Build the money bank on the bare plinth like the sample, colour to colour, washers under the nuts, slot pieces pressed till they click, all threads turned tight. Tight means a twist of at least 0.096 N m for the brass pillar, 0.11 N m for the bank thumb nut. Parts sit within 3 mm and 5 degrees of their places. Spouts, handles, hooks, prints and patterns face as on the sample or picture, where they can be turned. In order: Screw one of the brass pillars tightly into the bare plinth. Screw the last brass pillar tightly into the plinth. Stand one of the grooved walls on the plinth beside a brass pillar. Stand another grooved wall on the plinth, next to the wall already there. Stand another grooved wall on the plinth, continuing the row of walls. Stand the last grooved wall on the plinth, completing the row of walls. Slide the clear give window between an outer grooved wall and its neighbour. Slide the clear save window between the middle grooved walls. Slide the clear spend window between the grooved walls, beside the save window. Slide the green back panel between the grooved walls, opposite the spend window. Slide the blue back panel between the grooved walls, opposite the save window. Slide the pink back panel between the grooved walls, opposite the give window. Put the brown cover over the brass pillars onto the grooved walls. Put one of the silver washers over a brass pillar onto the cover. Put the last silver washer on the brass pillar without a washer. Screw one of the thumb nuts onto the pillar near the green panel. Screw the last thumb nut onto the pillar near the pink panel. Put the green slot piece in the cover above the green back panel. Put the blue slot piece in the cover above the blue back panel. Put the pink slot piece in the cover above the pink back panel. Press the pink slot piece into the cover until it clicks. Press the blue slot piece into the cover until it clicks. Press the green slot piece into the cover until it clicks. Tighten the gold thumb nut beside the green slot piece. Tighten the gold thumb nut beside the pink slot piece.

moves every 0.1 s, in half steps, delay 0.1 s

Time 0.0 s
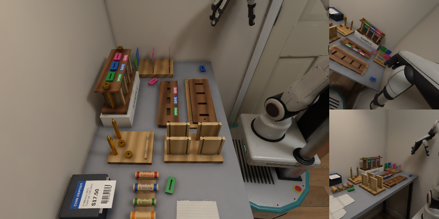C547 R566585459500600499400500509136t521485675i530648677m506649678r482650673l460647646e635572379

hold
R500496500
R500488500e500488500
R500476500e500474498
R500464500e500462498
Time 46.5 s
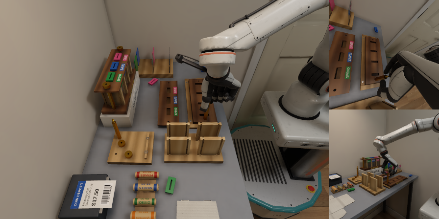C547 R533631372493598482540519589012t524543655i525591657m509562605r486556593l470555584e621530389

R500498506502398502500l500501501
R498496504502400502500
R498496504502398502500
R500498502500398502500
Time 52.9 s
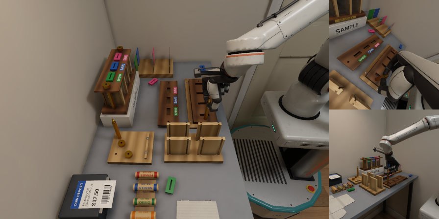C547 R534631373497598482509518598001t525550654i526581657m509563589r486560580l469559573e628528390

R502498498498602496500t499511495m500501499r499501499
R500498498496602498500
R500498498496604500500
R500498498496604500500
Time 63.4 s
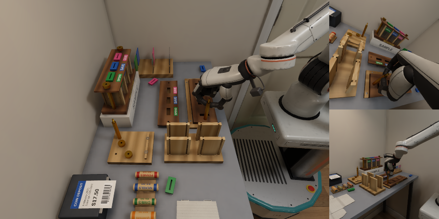C547 R533632374494600503418493557000t525551654i526580656m509564589r485561580l469559572e648526399

R502496500502594498500
R502496498500600498500
R502498498500602496500
R502498498500606496500
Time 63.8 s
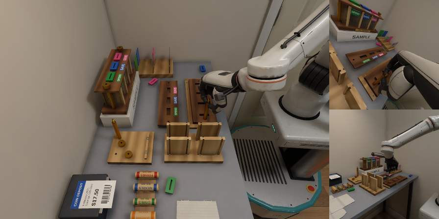C547 R533632374497600507477493597000t525551654i526580656m509564589r485561580l469559572e626529386

R502498498500606496500
R502498500498604498500
R500498500498606498500
R500498500498606498500
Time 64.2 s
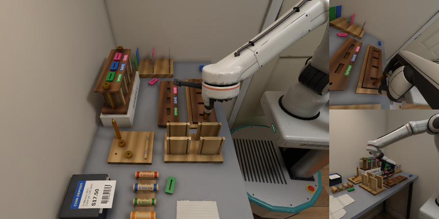C547 R534632373503600507553493584000t523551655i526580656m509564589r485561580l469559572e605538380

R500498500496606498500
R500498498496604498500
R500498498496594498500
R500498500496580500500t510519490i503483490
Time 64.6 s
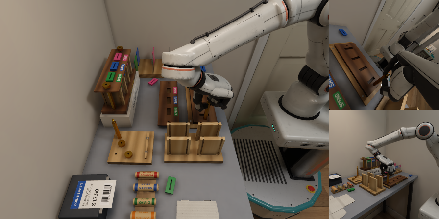C547 R533632372507600503597492522000t519551654i526580656m509564589r485561580l469559572e594544385

R500498504496556500500
R502496504496536500500
R502496504496518500500
hold
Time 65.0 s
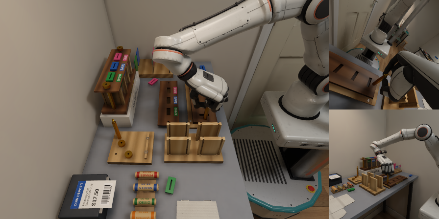C547 R533632372507600500599493485000t518551654i526578656m509564589r485561580l469559572e594544389

Rt511520490i503485492
hold
Rt508513494i501490495
Rt501503498i499497498
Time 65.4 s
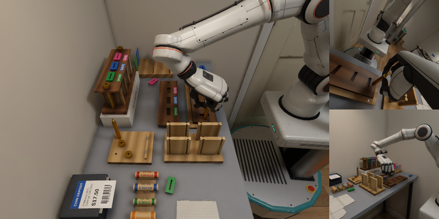C547 R533632371507600500599493485000t519551654i529578656m509564589r485561580l469559572e594543389

Rt499499500i499500500
R502496506t500498500i499501500
R502496504t500498500i499502500
Rt501498499i499502499
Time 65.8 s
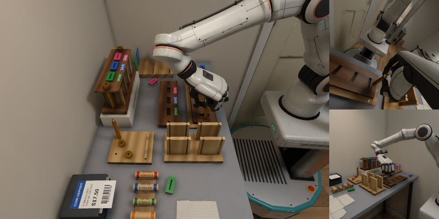C547 R533631372507600499598493484002t518549655i527580657m509564589r485561580l469559572e594543390

R502496500500496500500t502493500i498508499m500499504r500499502l500499502
R502488500500484500500t504489501i498513500m500499508r500500505l500499505
R502478500500470500500t504492500i498512500m500499508r500498505l500498504
R502466500500452500500t503496500i499506501m499500509r500497509l501498507
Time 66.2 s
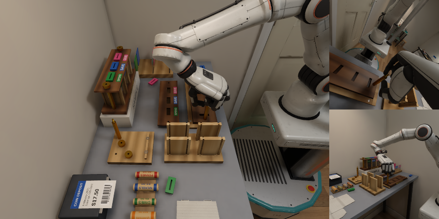C547 R533630372507600500599493493016t521540655i525591656m509562595r485560583l468558576e594543388

R502458498500438500500t502499500m499499508r500498507l501499505
R500454498500432500500r500501505
R494456498500430498500m500500503r500500503l501500502
R482460495498428498500l501500502
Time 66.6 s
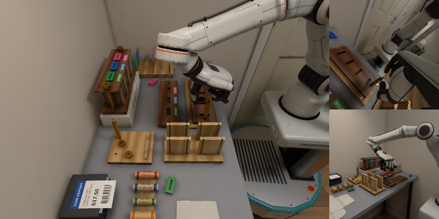C547 R533621372507600502592493539019t523537655i524595657m509561604r486559591l469557582e598541383

R470468494498428498500
R462476494500430496500r500499501l501499501
R456484491500430496500
R453490489498428498500l500499501
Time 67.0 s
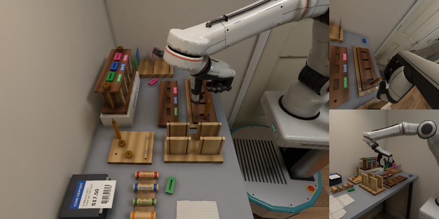C547 R525614370509600503558492581019t524537655i524595657m509562605r486557593l470556584e600541378

R453492489498430498500l500500501
R451492489498430498500
R449492489500428500500
R447492489500428500500
